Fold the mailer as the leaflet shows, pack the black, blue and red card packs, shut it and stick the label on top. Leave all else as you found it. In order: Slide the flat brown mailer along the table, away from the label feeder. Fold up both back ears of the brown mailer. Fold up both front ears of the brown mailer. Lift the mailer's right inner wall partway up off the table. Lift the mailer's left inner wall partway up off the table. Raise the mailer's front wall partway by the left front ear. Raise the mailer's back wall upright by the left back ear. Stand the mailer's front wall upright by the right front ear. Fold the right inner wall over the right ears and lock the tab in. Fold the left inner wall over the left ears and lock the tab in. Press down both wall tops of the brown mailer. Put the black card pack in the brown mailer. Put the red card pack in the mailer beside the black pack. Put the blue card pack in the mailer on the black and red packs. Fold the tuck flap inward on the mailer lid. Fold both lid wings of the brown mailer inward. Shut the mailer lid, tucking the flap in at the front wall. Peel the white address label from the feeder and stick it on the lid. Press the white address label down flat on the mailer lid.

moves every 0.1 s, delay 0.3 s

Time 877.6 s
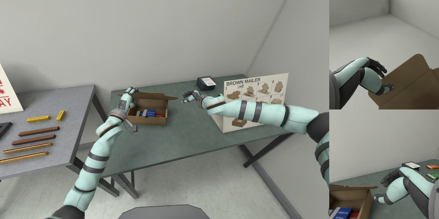C545 R521603370427559534538493592030t513518605i517560605m503561605e601562289 L462590357532539586497591459032t513481604i518434604m503439606e421625249 E498539

L483492482491501495500
L472497494487502491500i500501500
L467500501486502489500
L466502504485502490500
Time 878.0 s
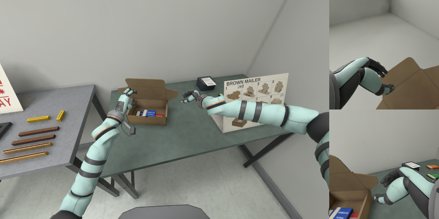C545 R521603370427559534538493592030t513518605i517560605m503561605e601562289 L460588351532542585498590457031t513482604i518438605m504439605e420626246 E498539

L467502505484502490500
L468502504485501490500
R500498498 L469502505485501490500
L471503508485502490500
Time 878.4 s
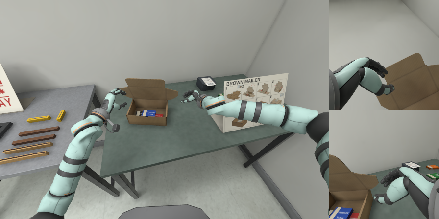C545 R521603370427560534538493592030t513518605i517560605m503561605e602562290 L448589351542554573509578438031t513483604i518439605m504439605e406622247 E498539

L473505511485502489500
L476506513485501489500
L478507515485501490500
L479508516485502490500
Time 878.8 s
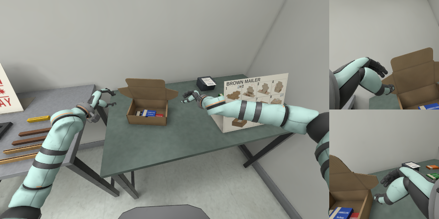C545 R521603370427560534538493592030t513518605i517560605m503561605e602562290 L434591354553562558518559421031t513483604i518439605m504439605e393613249 E498539

L479508517485502490500
L480508518485501490500
L483509520485501490500
L488510524487501491500
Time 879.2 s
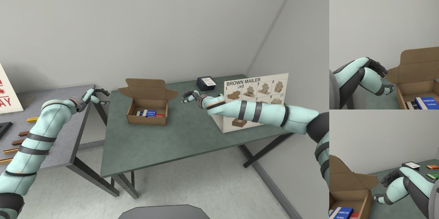C545 R521603370427560534538493592030t513518605i517560605m503561605e602562289 L425594359564564544523538411031t513483604i518439605m504439605e385603254 E498539

L502511526492501495500
L512510525
L511506514
L505500503
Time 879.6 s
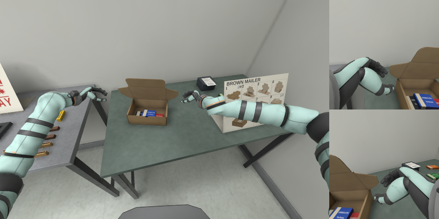C545 R521603370427560534538493592030t513518605i517560605m503561605e602562289 L417600370576560526524510404031t513483604i518439605m504439605e385595265 E498539

hold
L500498498500500500500
hold
hold
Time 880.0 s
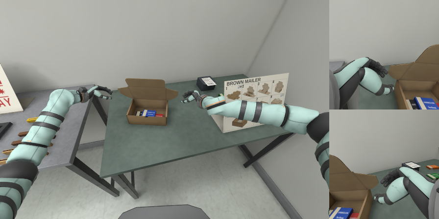C545 R521603369427560534538493592030t513518605i517560605m503561605e602562289 L420603376577560524524507403031t513483604i518439605m504439605e390594271 E498539

hold
hold
L501497498
hold
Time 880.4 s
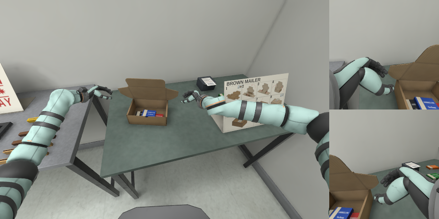C545 R521603369427560534538493592030t513518605i517560605m503561605e602562289 L420603376577560524524507403031t513483604i518439605m504439605e390594271 E498539

L501498499
hold
hold
hold
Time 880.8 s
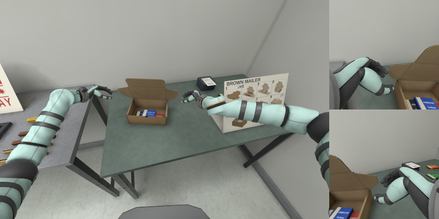C545 R521603369427560534538493592030t513518605i517560605m503561605e602562289 L421603376577560524524507403031t513483604i518439605m504439605e390594271 E498539

R487503494503501498500t500501500i500499500m500499500e492518503 L512485495504500504500
R474509489505502495500e484531505 L524472491508501507500
R470511488505502495500e479535505 L527468490510502508500e501501500
R470511489506502495500e477533505 L528468491510502509500
R470512489506502495500e474532505 L528469491509502509500
R470512490505502495500e472534502 L528469491509502508500
